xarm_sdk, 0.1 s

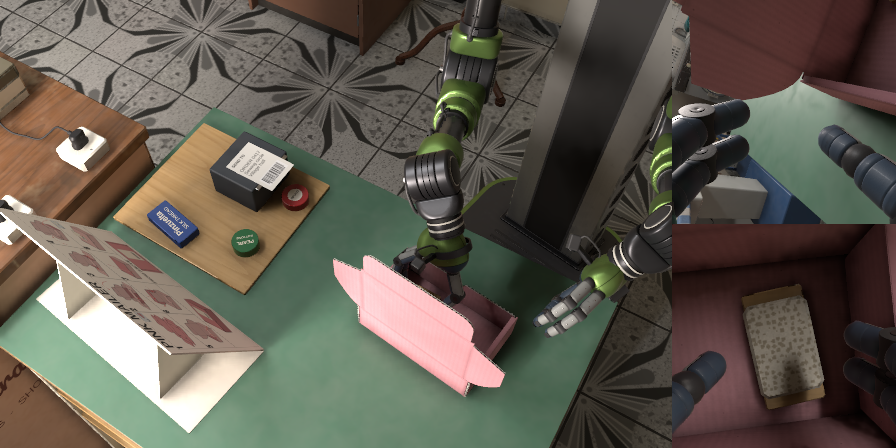R 574 32 878, 38 -5 -92, 4 -100 7, 69, tips 0 -43 145, 12 43 147, -12 43 147. L 513 233 950, 90 -25 -37, -44 -32 -84, 40, tips 0 29 145, 12 -28 147, -12 -28 147. Base. Camera 1075 354 1989, -38 -40 -83, -68 73 -4
right.set_servo_cartesian([574.3, 31.8, 877.6, 175.7, -22.2, 4.1])
right.set_gripper_position(464)
right.move_thumb(0.0, -43.2, 145.1)
right.move_index(11.5, 42.7, 146.6)
right.move_middle(-11.5, 42.8, 146.7)
left.set_servo_cartesian([513.1, 233.2, 949.8, -113.7, -23.2, -95.5])
left.set_gripper_position(269)
left.move_thumb(0.0, 29.1, 145.2)
left.move_index(11.5, -28.0, 146.7)
left.move_middle(-11.5, -27.8, 146.5)
base.move(0.0, 0.0, 0.0)

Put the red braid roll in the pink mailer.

right.set_servo_cartesian([569.6, 0.5, 920.1, 175.9, -22.8, -5.2])
right.set_gripper_position(466)
right.move_thumb(0.0, -43.4, 145.1)
right.move_index(11.5, 42.3, 146.6)
right.move_middle(-11.5, 43.1, 146.8)
left.set_servo_cartesian([513.0, 233.3, 949.8, -113.7, -23.0, -95.5])
left.set_gripper_position(270)
left.move_thumb(0.0, 29.1, 145.9)
left.move_index(11.5, -27.5, 146.7)
left.move_middle(-11.5, -27.1, 146.7)
base.move(-0.2, -0.1, 0.0)
